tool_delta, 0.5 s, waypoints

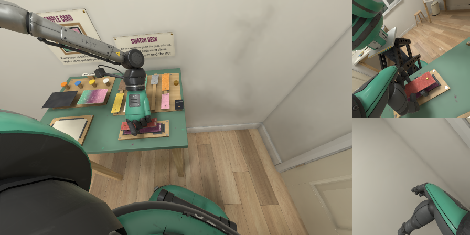R 285 -10 270, -48 4 88, 87 -11 48, 96, tips 15 -12 123, 21 106 124, 4 106 125, -13 107 122, -28 104 102. L -164 400 248, -5 100 0, -5 -1 100, 19, tips 17 -23 107, 17 -70 108, 6 -45 64, -11 -42 58, -22 -42 52. Base. Head 23 47. Camera 1245, -5 82 57, 100 6 0

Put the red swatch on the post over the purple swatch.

R500500500i500500500r500500500 L499500521500500500485t500496499i501504499m500500500r500500500l501501501 B500500500
